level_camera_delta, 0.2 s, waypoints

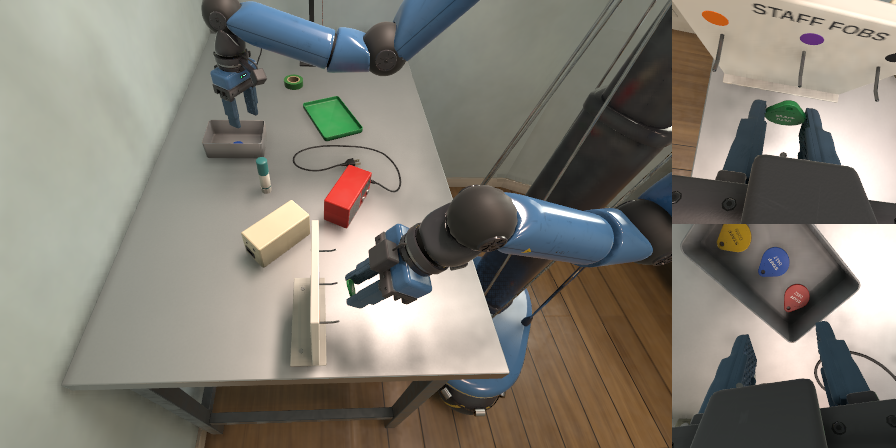R -204 497 716, 0 100 0, 54 0 84, 52. L 51 486 252, -58 82 0, -4 -3 100, 30. Base. Camera 615, 3 79 62, 100 -4 0

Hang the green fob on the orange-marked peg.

R500500500 L502499462499499499490 B500500500
